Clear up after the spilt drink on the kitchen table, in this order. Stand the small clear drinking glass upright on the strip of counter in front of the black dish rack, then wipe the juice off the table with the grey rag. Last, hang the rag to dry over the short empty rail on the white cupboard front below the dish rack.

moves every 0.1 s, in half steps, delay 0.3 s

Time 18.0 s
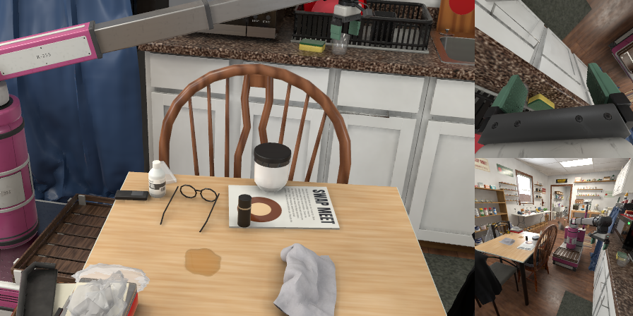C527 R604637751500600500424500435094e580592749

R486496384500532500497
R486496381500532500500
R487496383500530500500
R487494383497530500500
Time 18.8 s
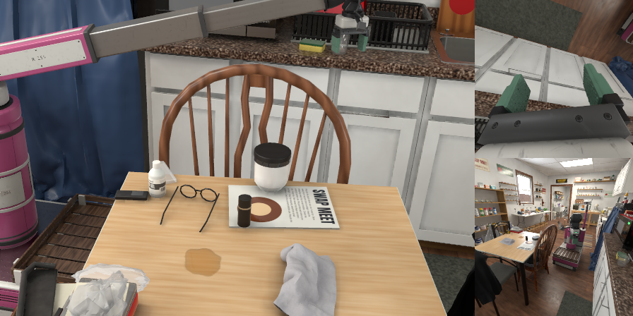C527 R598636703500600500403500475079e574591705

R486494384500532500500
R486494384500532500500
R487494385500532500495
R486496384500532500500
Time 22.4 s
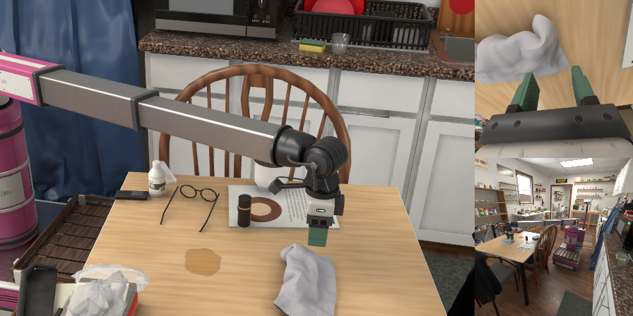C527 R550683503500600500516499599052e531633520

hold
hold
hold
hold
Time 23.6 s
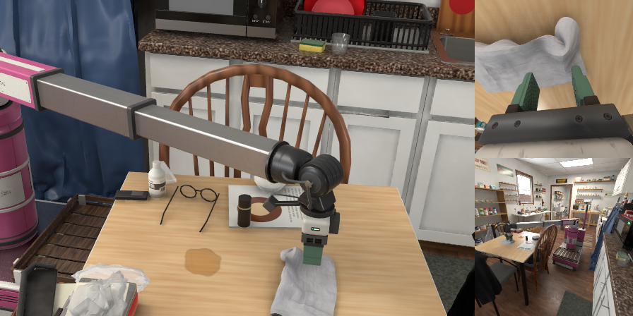C527 R548688498500600500517500599052e529639514

R499510501
R501508501
R501508501
R500508500
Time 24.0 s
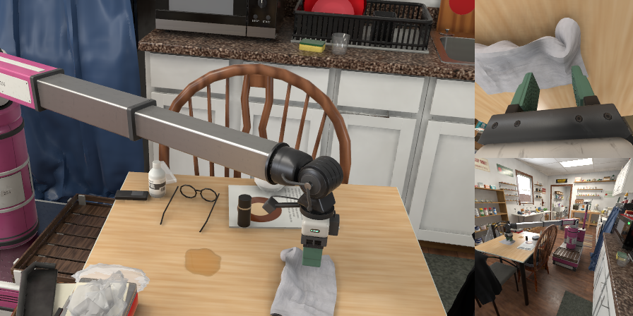C527 R548690498500600500517500599052e529640514

R499510501
R500510500501500499500
R501510501
R500510500
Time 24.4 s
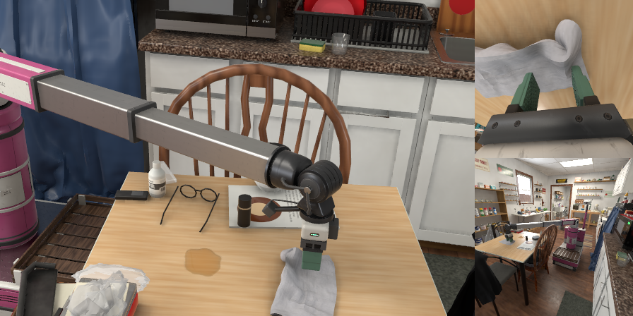C527 R548692498500600500517500599052e529642514

R499510501
R499510501
R500510500
R500510500
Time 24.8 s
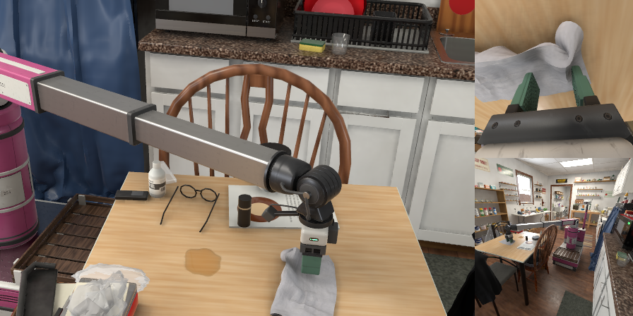C527 R548695498501600500517500599052e529645514

R500508500
R500508503
R500510503
R500510503
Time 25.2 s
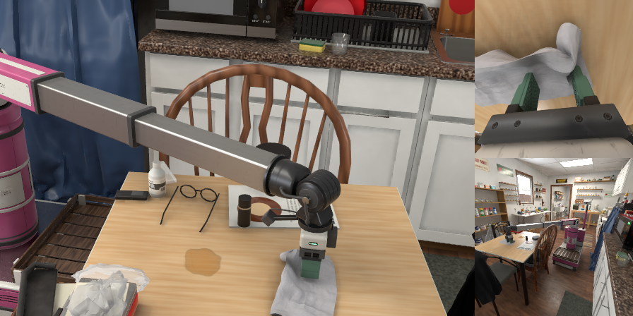C527 R548697498501600500517500599052e528647513

R500510500
R500498500
hold
hold
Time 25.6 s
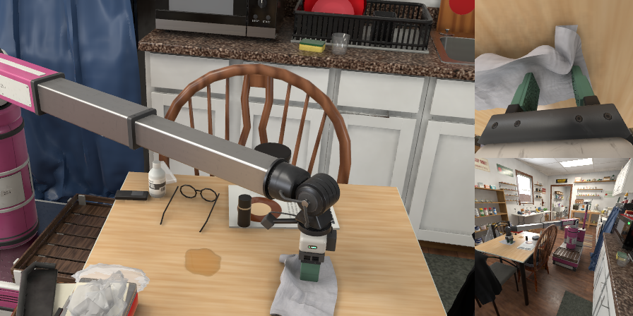C527 R548699498501600500517500599051e528649514

hold
hold
hold
R501500501
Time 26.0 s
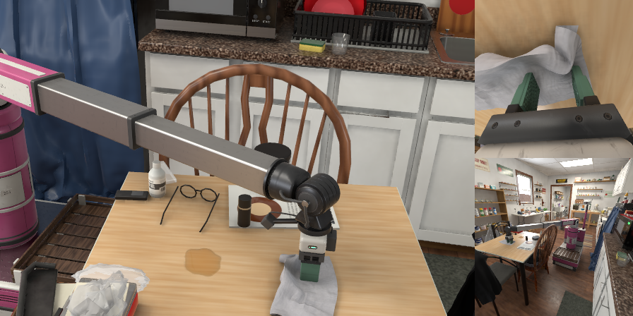C527 R548699498500600501517499599052e528649513

R501502501500500500490
R500502500500500500490
R500502500500500500490
R500502500499500501490
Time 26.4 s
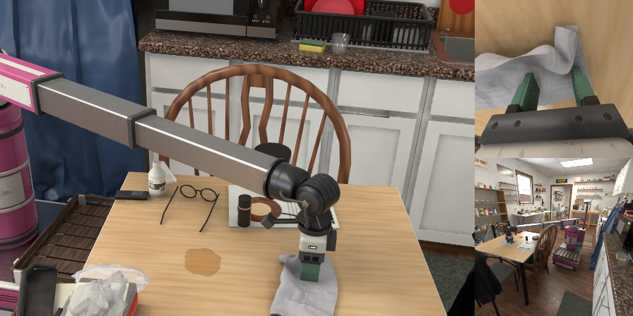C527 R548699498501600501517499599052e528649514

R501502501497500500490
R501502501499500499490
R500502500500500500490
R500502500500500500490
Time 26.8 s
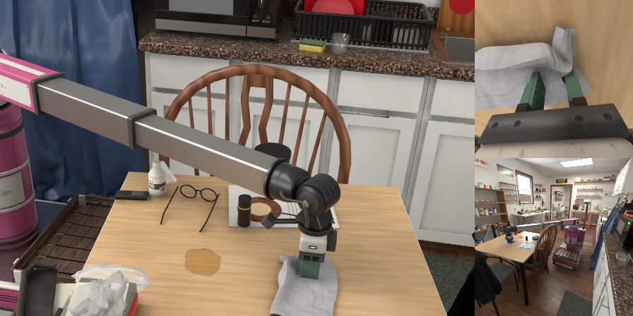C527 R548699498500600500517500599024e529649513

R500502500500500500493
R500502500499500499493
hold
R500502500500500500495
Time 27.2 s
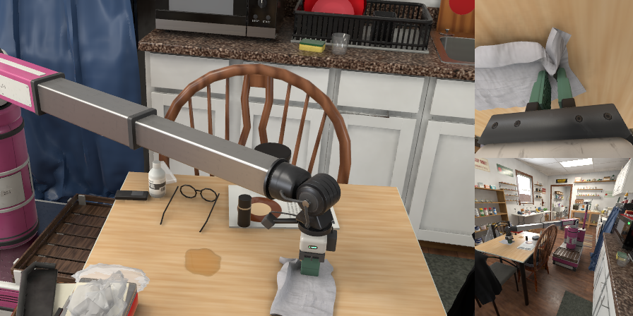C527 R548699498500600500517500599006e529649514

hold
hold
hold
hold
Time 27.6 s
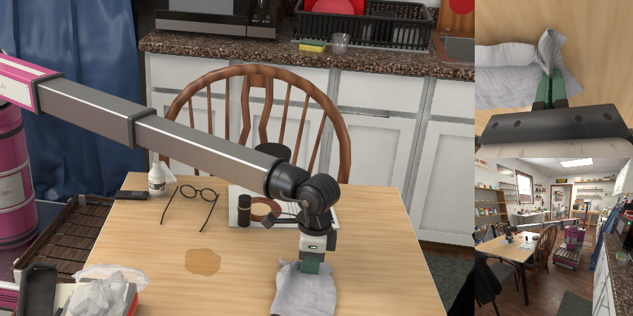C527 R548699498500600501517499599002e529649514

hold
hold
hold
hold
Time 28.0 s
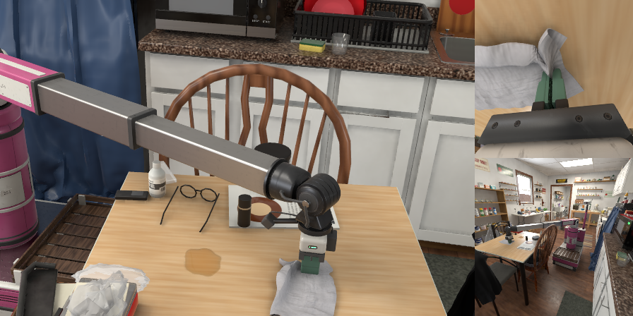C527 R548699498500600501517499599002e529649513

R500498500
R497480503
R494456506
R491428508
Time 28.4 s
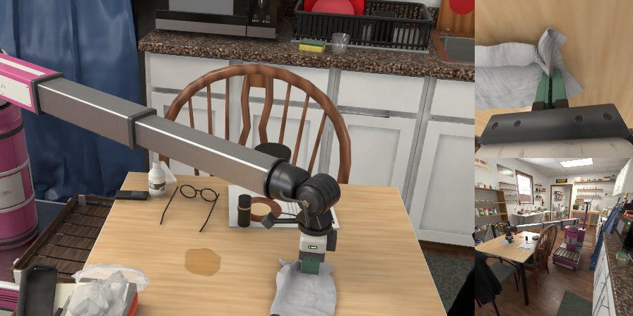C527 R548699498500600501517499599002e529649513

R491414508
R490406510
R490410510
R491428508
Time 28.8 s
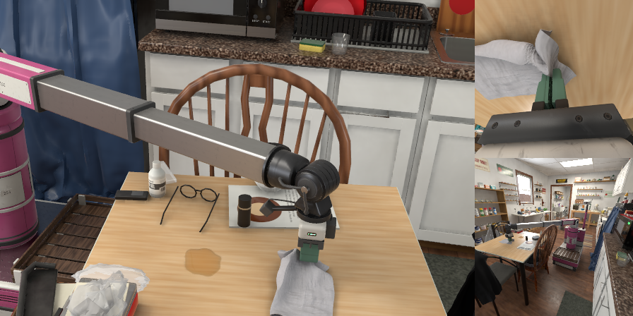C527 R547689499500600500517500599002e528642514

R494448506
R497472503
hold
hold
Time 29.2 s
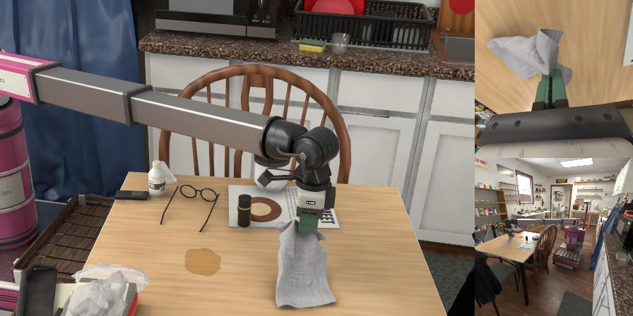C527 R545673501500600500517499599002e526626516

hold
hold
hold
R500498500
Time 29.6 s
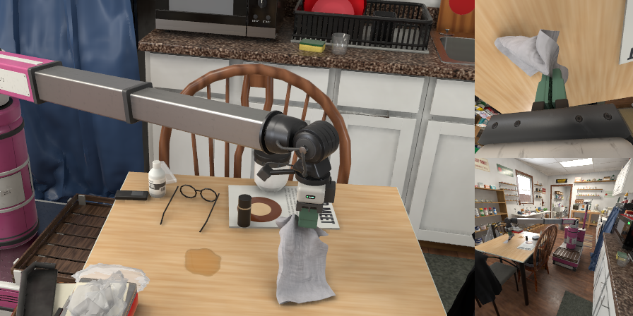C527 R545671501500600501517499599002e525623516

hold
hold
hold
hold
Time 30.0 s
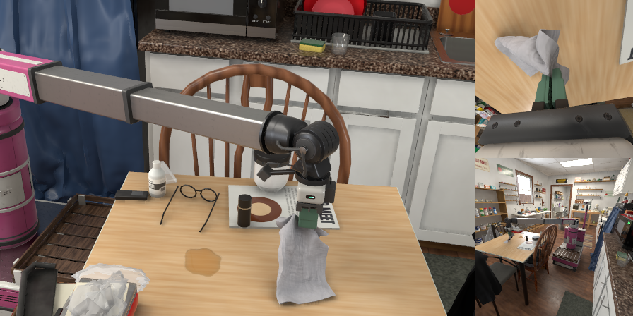C527 R545671500500600501517499599002e525623516

hold
hold
hold
R493494499500490500500
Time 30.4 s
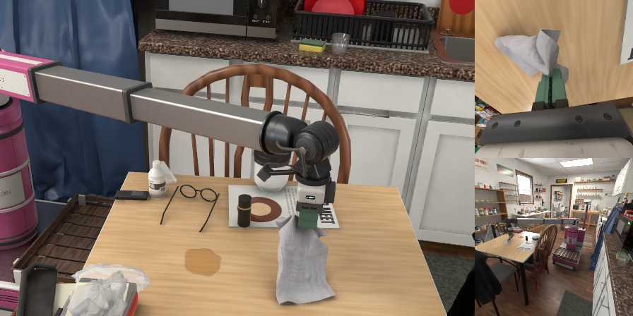C527 R545671500500600501517499599002e525623516

R486492497499478499500
R482490496499468499500
R479488496500464500500
R477486494500460500500
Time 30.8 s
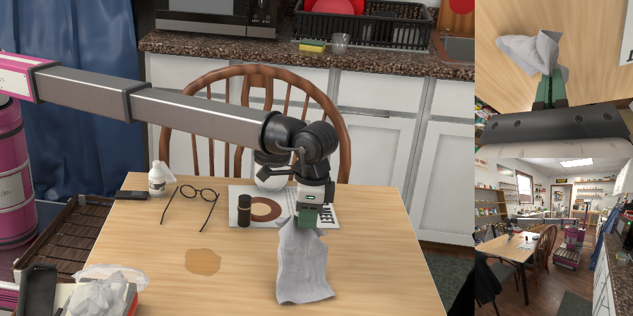C527 R544671500500600501512499599002e525623516

R477488494499460501500
R479490496499460501500
R479490496500462500500
R479490496500460500500
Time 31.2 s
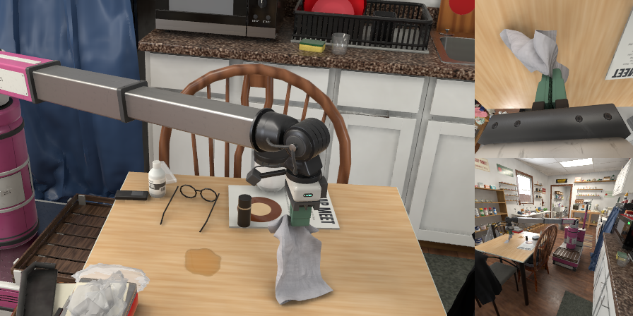C527 R539669499501600500486500599002e521622515

R480492497500460500500
R480494497500460500500
R480496497500462500500
R482498499500462500500
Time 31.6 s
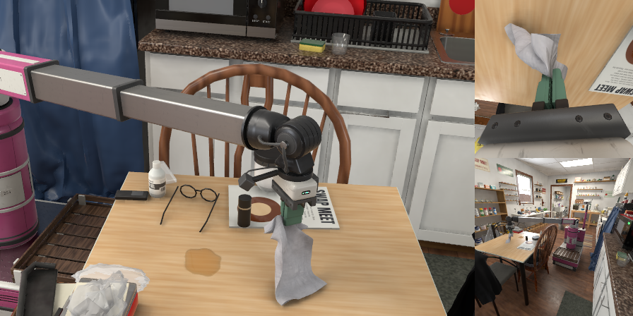C527 R535667498500600500459500591002e516620514

R482500499499462501500
R472510500497460500500
R462524501499460499500
R456546507500460500500
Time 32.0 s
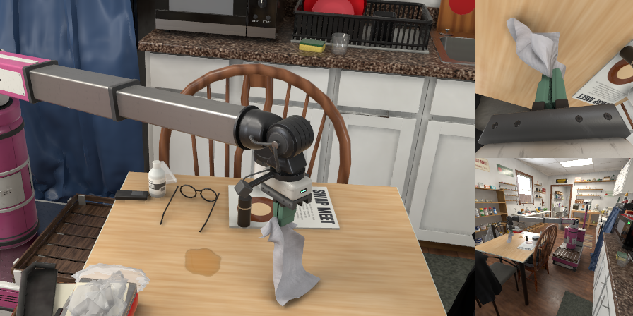C527 R531667497500600501435500576002e513620513

R458562511500462500500
R459570515500462500500
R458570517500462500500
R458564517500472500500
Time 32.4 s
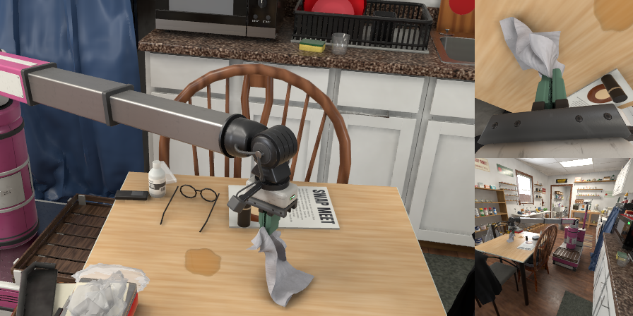C527 R523674497500600500416500555002e506625514

R455554517500484500500
R453550515500492500500
R450546518
R446536520
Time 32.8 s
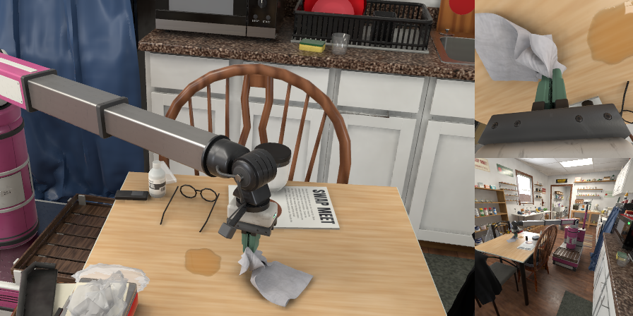C527 R514688501501600500406501535002e497638517

R442528521
R438516523
R436504524
R432504525
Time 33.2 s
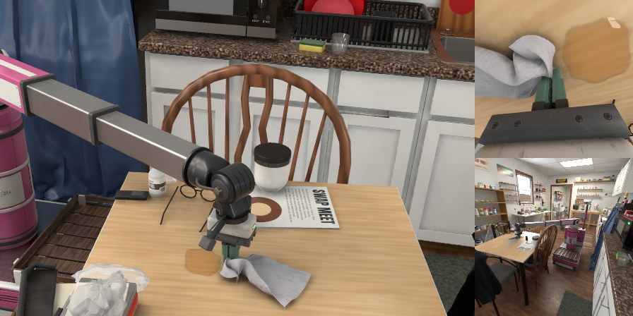C527 R503698504501600500405501532002e487647521

R432504525
R431502524
R431504524
R431504524
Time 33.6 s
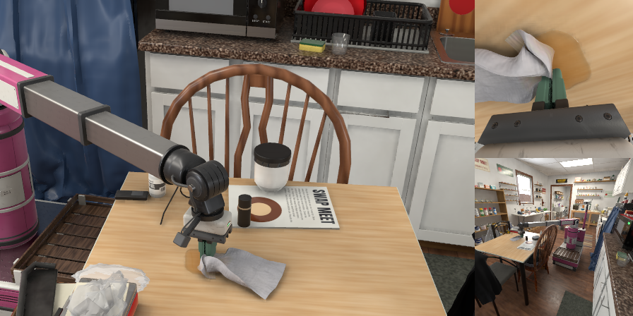C527 R490698509501600500405501532002e474649526

R432504520
R441504494
R456504465
R492504449
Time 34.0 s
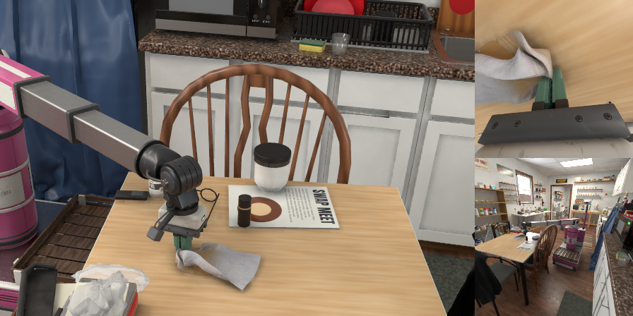C527 R477698513501600500405501532002e460649531

R526502449
R552502459
R565502469
R571502475
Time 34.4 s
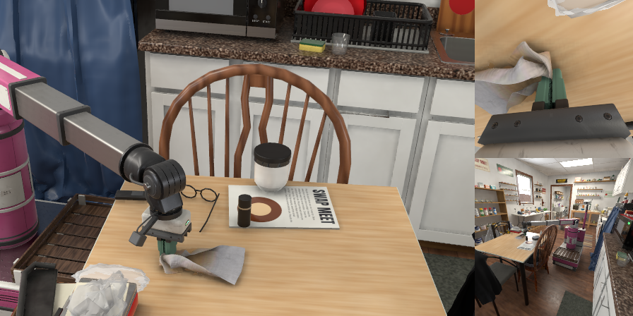C527 R471698507501600501405501532002e453649527

R574502475
R575502476
R575502479
R571502489
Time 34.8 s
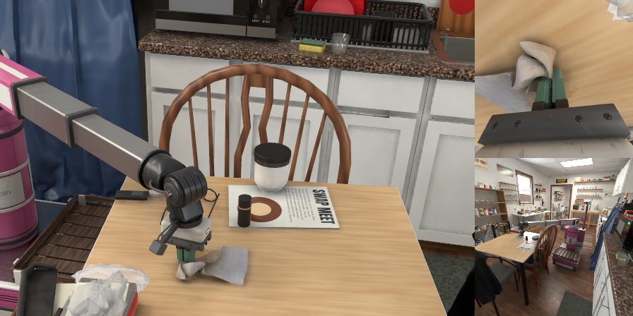C527 R482699501500600500405500533002e464649520

R561502502
R524502521
R483502537
R450502538
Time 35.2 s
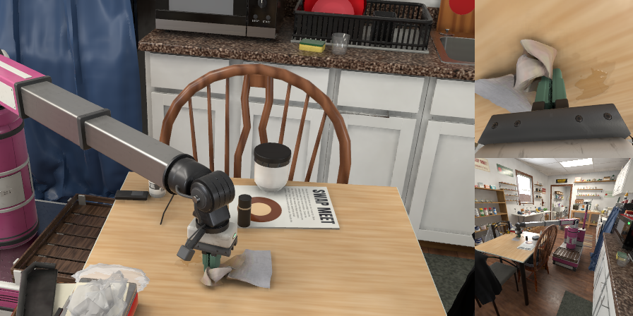C527 R496699497500600500405500533002e477649515

R436502532
R432502525
R432502525
R432502525
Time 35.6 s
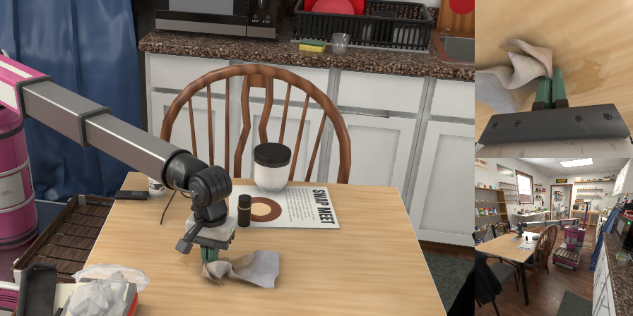C527 R492699503501600500405501532002e476649520

R431502527
R429504525
R431502524
R432500525
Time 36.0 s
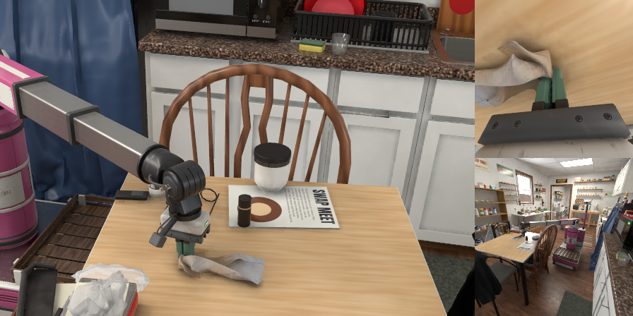C527 R478698508501600500405501532002e462649526

R436490524
R449462520
R466432511
R484410507
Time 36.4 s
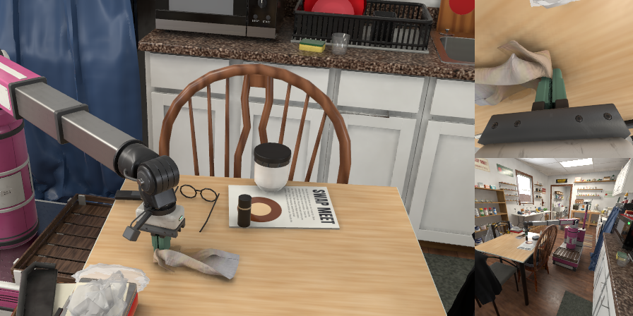C527 R464698513501600500405501532002e449649531

R494400503
R504396501
R510396499
R513396499
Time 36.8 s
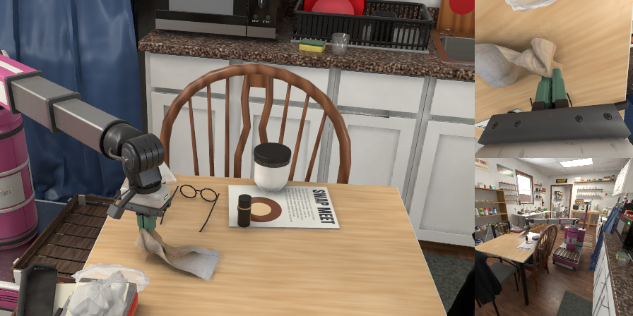C527 R458684515501600500405501533002e442639534

R511400497
R508416497
R507438499
R504468501
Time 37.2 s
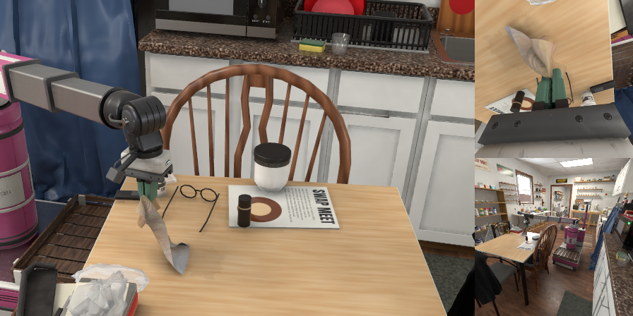C527 R460663515501600500405500533002e443620533

hold
hold
R500498500
hold
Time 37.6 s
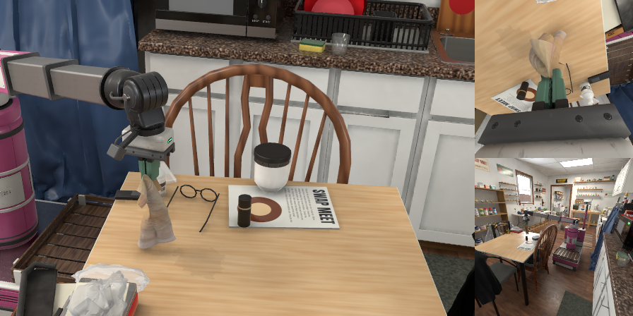C527 R461653514501600500405500533002e445608533

hold
hold
hold
hold
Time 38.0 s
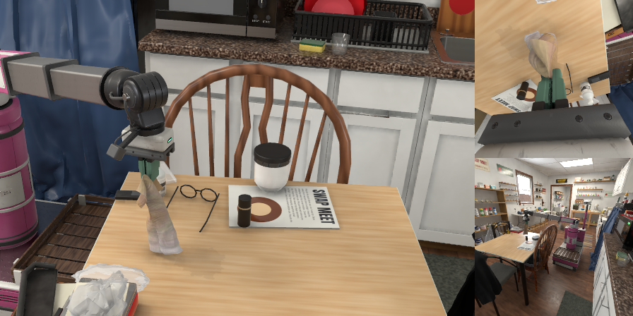C527 R461653514501600500405500533002e444608533

hold
hold
hold
hold
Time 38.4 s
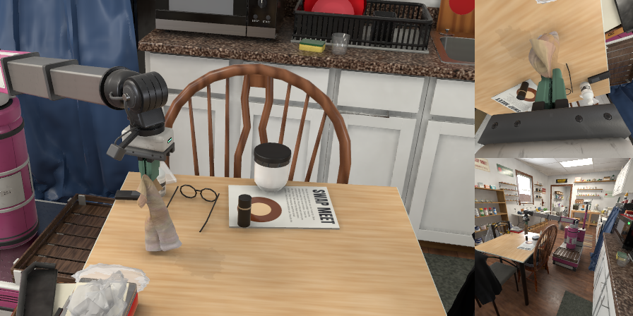C527 R461653514501600500405500533002e444608533

hold
hold
hold
hold
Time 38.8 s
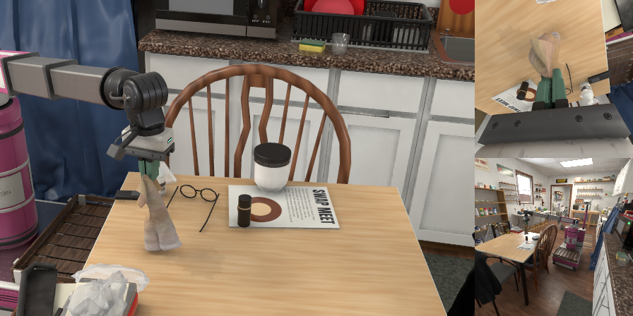C527 R461653514501600500405500533002e444608533

hold
hold
hold
hold
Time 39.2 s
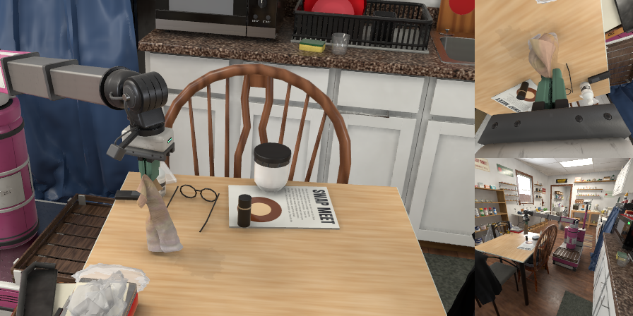C527 R461653514501600500405500533002e444608533

hold
hold
hold
hold
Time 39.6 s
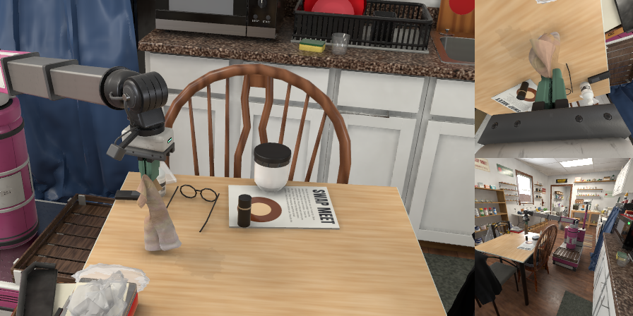C527 R461653514501600500405500533002e444608533

hold
hold
hold
hold
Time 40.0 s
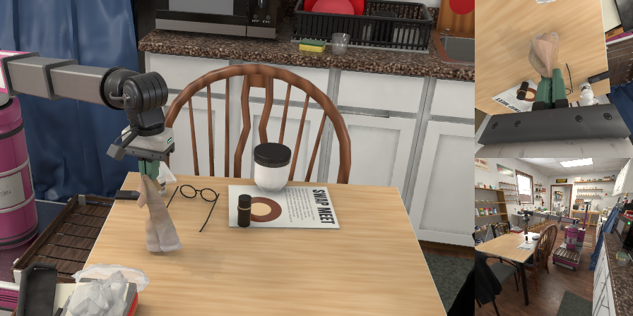C527 R461653514501600500405500533002e444608533

R521484513
R544470524
R568458537
R581452544
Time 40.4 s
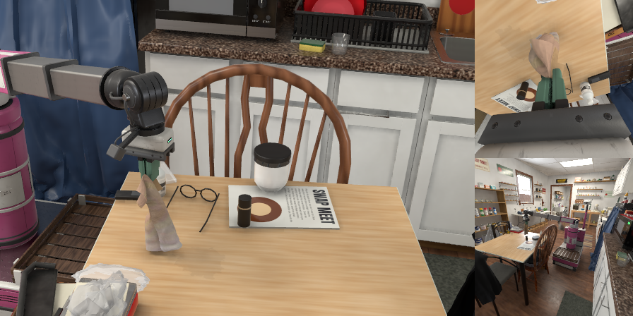C527 R461653514501600500405500533002e444608533

R589448552500498497500
R590448557501496496500
R590450560504492490500
R593454562506488486500
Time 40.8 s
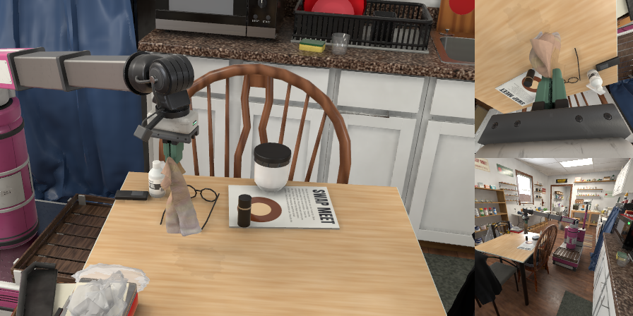C527 R475644522500600500405500533002e456601538

R592454564507486484500
R592454567507486484500
R590456565507486482500
R589460567507486482500
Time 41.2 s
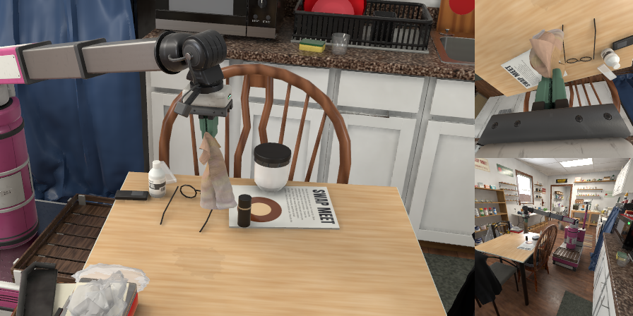C527 R494635534508600503404506527002e471592547

R590460568506486483500
R590460568507486484500
R589460569507486484500
R588460571509486483500
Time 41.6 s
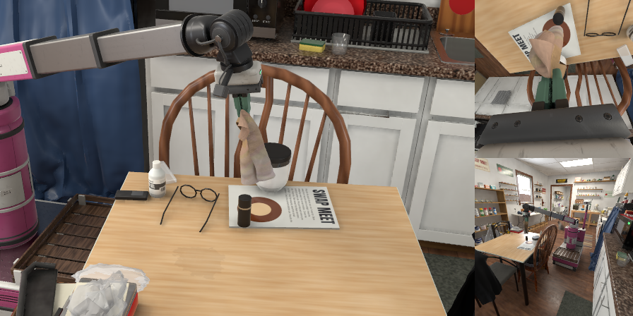C527 R513626548519598509403517518002e483585556

R589462572507486482500
R589466572506486483500
R589468575506486483500
R588468577509486483500
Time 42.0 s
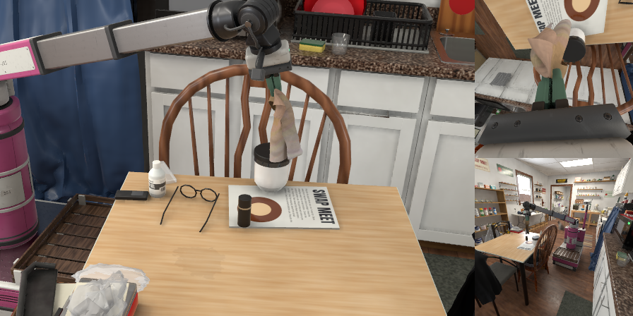C527 R531618562528594517404527509002e496579566

R586470578509486483500
R586472578506486483500
R585476579506486483500
R583478581507486484500
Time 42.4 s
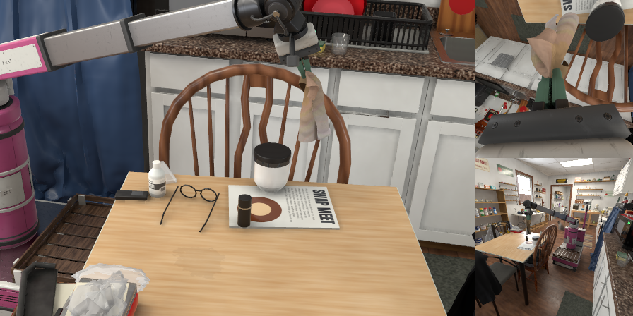C527 R550612577537590524407538501002e509575576

R583482584509486483500
R582484585507486482500
R579488588507486482500
R576490588507486484500
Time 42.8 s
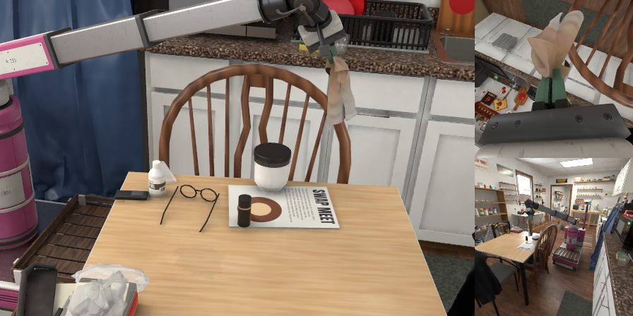C527 R567608594544584532413548494002e523573587

R573496591507486484500
R572500592506486483500
R569504595507486482500
R566508595509486483500
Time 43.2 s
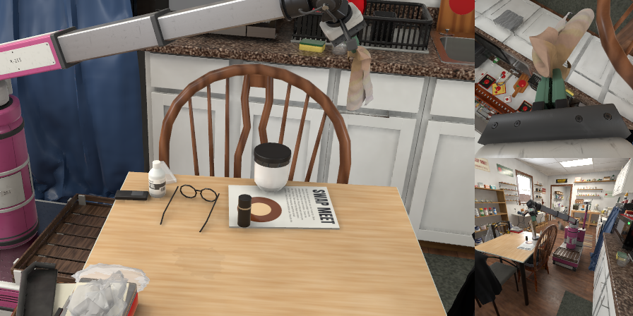C527 R584606612550576541420559488002e536574600

R563514598507486484500
R561518598507488484500
R556522599507486482500
R552528598507486482500
